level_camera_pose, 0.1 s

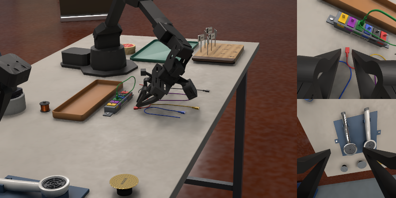R -299 343 780, -1 100 1, 47 -1 88, 66. L -38 519 1347, -60 79 15, 5 -15 99, 22. Camera 542, -1 35 94, 100 3 0
R425586445499600501547499588066 L491630587440579515505485599022

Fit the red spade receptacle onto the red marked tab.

L490632587441578521506479598022
